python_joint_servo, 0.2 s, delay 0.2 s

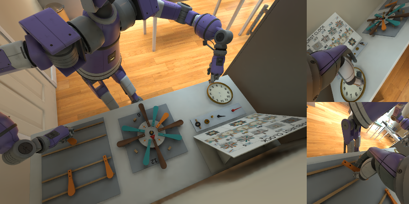R joints 93 117 -114 114 121 -64 -125, 116 -416 61, -1 0 -100, -18 98 0, 15, tips 15 33 125, 24 61 125, 6 64 125, -10 41 58. L joints 48 64 -24 97 90 -67 -41, 476 317 119, 0 0 -100, -59 81 0, 21, tips 17 -21 107, 17 -72 108, 6 -43 74, -10 -40 66. Torso joints 458. Base. Camera 545 -303 785, -28 38 -88, 77 63 3
right.servo_j([1.615, 2.049, -1.982, 1.997, 2.112, -1.122, -2.187])
right.gripper.move(0.015)
right.move_thumb(0.015, 0.033, 0.125)
right.move_index(0.024, 0.061, 0.125)
right.move_middle(0.006, 0.064, 0.125)
right.move_ring(-0.010, 0.041, 0.058)
left.servo_j([0.836, 1.111, -0.421, 1.690, 1.570, -1.167, -0.718])
left.gripper.move(0.021)
left.move_thumb(0.017, -0.021, 0.107)
left.move_index(0.017, -0.072, 0.108)
left.move_middle(0.006, -0.043, 0.074)
left.move_ring(-0.010, -0.040, 0.066)
torso.move(0.458)
base.move(0.000, 0.000, 0.000)

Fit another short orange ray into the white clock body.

right.servo_j([1.556, 1.710, -1.825, 2.171, 1.845, -1.298, -2.160])
right.gripper.move(0.000)
right.move_thumb(0.016, 0.046, 0.121)
right.move_index(0.023, 0.055, 0.123)
right.move_middle(0.006, 0.057, 0.122)
right.move_ring(-0.011, 0.044, 0.055)
left.servo_j([0.835, 1.111, -0.420, 1.690, 1.571, -1.166, -0.719])
left.gripper.move(0.022)
left.move_middle(0.006, -0.043, 0.073)
